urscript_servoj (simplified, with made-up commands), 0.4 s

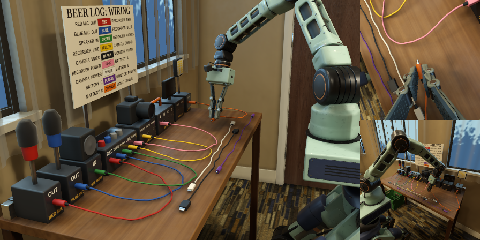R joints 64 40 35 94 -3 60 -112, 454 -241 71, 7 35 -94, 98 -19 0, 11. Torso joints 280. Base. Camera 87 1077 480, 35 -89 -30, -93 -35 -3
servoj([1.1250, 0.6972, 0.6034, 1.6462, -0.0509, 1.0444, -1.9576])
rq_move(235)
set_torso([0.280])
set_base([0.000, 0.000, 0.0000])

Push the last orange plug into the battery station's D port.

servoj([1.0389, 0.6362, 0.5171, 1.6610, 0.0793, 0.8866, -1.5434])
rq_move(255)
